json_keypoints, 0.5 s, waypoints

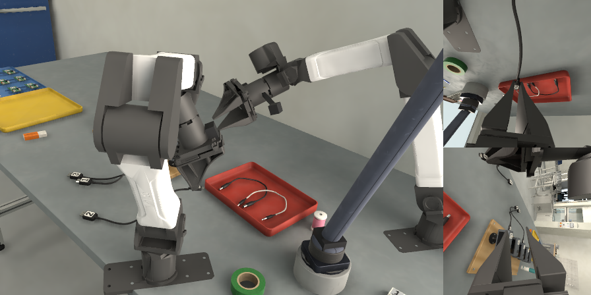R 331 132 175, -7 90 -43, -3 43 90, 30. L 197 215 97, -12 -42 -90, 98 -21 -3, 10. Camera -471 347 563, 84 -24 -48, -23 -97 7
{"right": {"points": [338.8, 24.0, 226.5, 331.3, 121.2, 152.1, 329.7, 142.8, 197.7]}, "left": {"points": [211.0, 265.2, 205.4, 211.3, 212.1, 96.7, 181.9, 218.3, 97.7]}}

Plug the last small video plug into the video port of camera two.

{"right": {"points": [338.8, 23.9, 226.3, 331.4, 121.3, 152.1, 329.7, 142.8, 197.6]}, "left": {"points": [340.7, 355.1, 214.6, 361.6, 304.9, 107.1, 342.4, 299.0, 108.0]}}
